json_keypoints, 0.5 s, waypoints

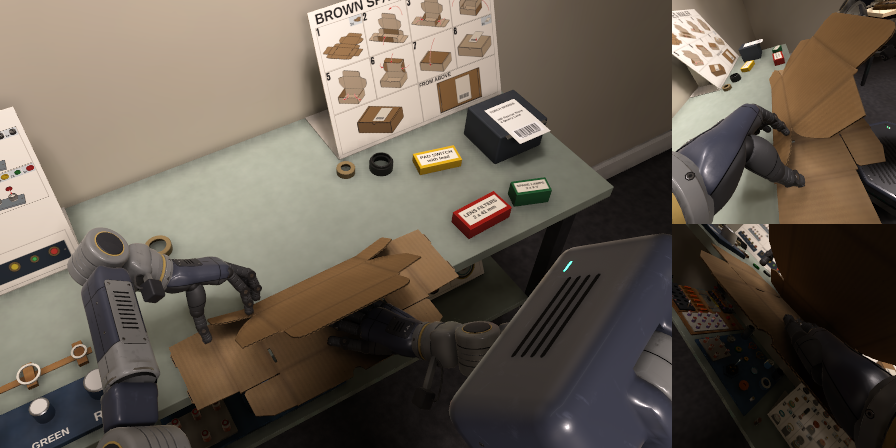R 444 -50 750, 35 20 -91, 79 46 41, 29, tips 56 104 74, 27 143 98, 5 153 102, -17 144 99, -40 123 85. L 555 130 851, -38 -17 -91, -19 98 -11, 76, tips 15 5 125, 21 -74 127, 4 -98 125, -12 -99 122, -28 -98 106. Base. Camera -46 258 1758, 57 -31 -76, -50 -87 -2
{"right": {"points": [401.2, -73.7, 859.3, 424.3, -60.8, 739.8, 463.0, -38.5, 759.6], "thumb": [55.5, 103.8, 74.1], "index": [26.8, 142.8, 98.1], "middle": [4.8, 152.5, 102.4], "ring": [-17.4, 144.3, 98.5], "little": [-40.1, 122.6, 85.4]}, "left": {"points": [601.2, 150.6, 959.5, 546.2, 176.8, 845.6, 564.0, 83.4, 855.7], "thumb": [15.2, 4.6, 124.8], "index": [20.8, -73.8, 127.3], "middle": [4.1, -98.4, 125.2], "ring": [-12.4, -98.9, 121.6], "little": [-27.9, -98.1, 105.6]}, "base": [0.0, 0.0, 0.000]}

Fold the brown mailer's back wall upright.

{"right": {"points": [405.6, -72.0, 847.6, 427.4, -59.6, 729.1, 455.0, -43.8, 740.6], "thumb": [55.6, 103.8, 74.1], "index": [25.8, 134.8, 105.5], "middle": [5.8, 136.5, 116.5], "ring": [-17.5, 139.1, 103.1], "little": [-40.2, 122.6, 85.3]}, "left": {"points": [620.8, 169.7, 950.5, 541.3, 173.3, 845.9, 592.5, 79.8, 858.9], "thumb": [15.3, 4.7, 124.7], "index": [21.7, -98.0, 125.3], "middle": [4.1, -98.3, 125.2], "ring": [-12.5, -98.8, 121.6], "little": [-28.3, -99.4, 105.0]}}
